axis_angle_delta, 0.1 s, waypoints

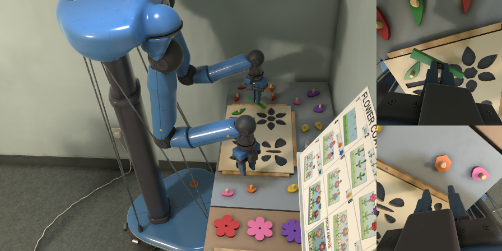R 310 -300 72, 0 0 -100, -89 -46 0, 35. L 440 115 70, 0 0 -100, 76 -65 0, 10. Base. Camera 133 -1282 1185, -1 76 -65, 99 -9 -13

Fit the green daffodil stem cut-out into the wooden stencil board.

right rotation: -0.07 0.01 1.00 0.5
left position: -2.8 -1.8 0.0; rotation: 0.00 0.00 1.00 15.5; gripper: 0.0
